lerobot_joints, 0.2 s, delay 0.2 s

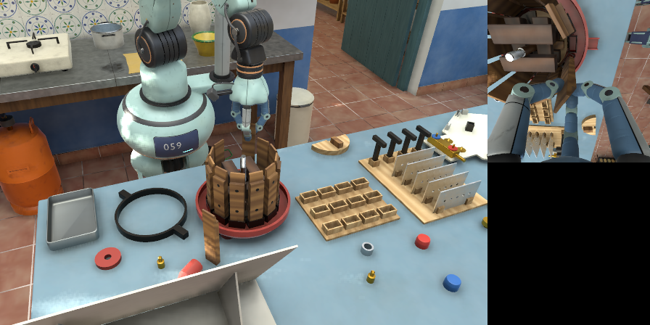R joints -20 7 119 -7 45 -126, 372 126 181, 5 -2 -100, -86 50 -6, 7, tips 0 -15 145, 5 9 142, -5 9 142. Torso joints 280. Base. Camera 1129 -180 687, -75 29 -59, 36 93 1
{"j1.pos": -20.0, "j2.pos": 6.8, "j3.pos": 119.1, "j4.pos": -6.6, "j5.pos": 44.6, "j6.pos": -125.6, "grip.pos": 5, "thumb_x.pos": 0.0, "thumb_y.pos": -15.0, "thumb_z.pos": 145.3, "index_x.pos": 5.1, "index_y.pos": 8.7, "index_z.pos": 142.0, "middle_x.pos": -5.2, "middle_y.pos": 8.5, "middle_z.pos": 142.1, "t1.pos": 280.0, "forward.pos": 0.0, "left.pos": 0.0, "turn_left.pos": 0.0}

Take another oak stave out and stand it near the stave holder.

{"j1.pos": -27.0, "j2.pos": 6.8, "j3.pos": 117.0, "j4.pos": -7.7, "j5.pos": 48.0, "j6.pos": -118.2, "grip.pos": 20, "thumb_x.pos": 0.0, "thumb_y.pos": 15.7, "thumb_z.pos": 123.1, "index_x.pos": -21.4, "index_y.pos": -12.3, "index_z.pos": 114.5, "middle_x.pos": 21.6, "middle_y.pos": -12.9, "middle_z.pos": 114.1, "t1.pos": 280.0, "forward.pos": 0.1, "left.pos": 0.0, "turn_left.pos": 0.0}
